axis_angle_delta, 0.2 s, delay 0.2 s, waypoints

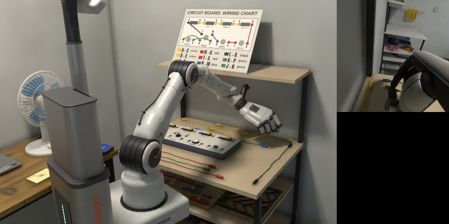R 822 24 812, 45 -17 -88, -1 -98 18, 0, tips 24 52 154, 26 78 157, 10 64 91, -14 60 81, -31 59 74. Camera -537 -967 1519, 56 75 -34, 79 -61 -5

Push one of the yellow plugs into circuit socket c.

position: -2.7 4.6 4.0; rotation: -0.55 0.18 0.82 22.0; gripper: 0.1; thumb: 0.1 0.8 -0.4; index: 0.1 -0.8 -0.4; middle: 0.0 0.0 -0.1; ring: -0.1 0.0 -0.1; little: 0.0 0.0 -0.1
